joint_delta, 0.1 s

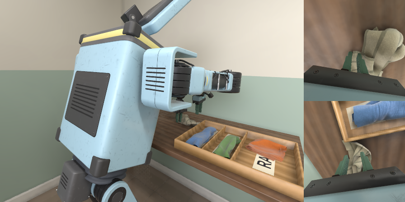R joints 105 19 -93 71 84 -81 -38, 595 -109 950, 10 0 -100, -100 -1 -10, 36. L joints 96 5 -95 57 83 -78 -65, 568 30 854, 0 0 -100, 88 -47 0, 15. Torso joints 468. Base. Camera -370 -511 1246, 74 64 -22, 66 -75 2

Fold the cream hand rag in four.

R501500500499500500499500 L497496498492501500496495 B500500500
